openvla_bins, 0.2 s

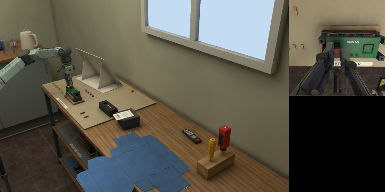R -546 -91 2098, 3 89 45, 58 35 -73, 11. Base. Camera 980, -3 -89 -45

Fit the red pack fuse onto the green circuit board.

128 131 130 128 128 128 1 128 128 128
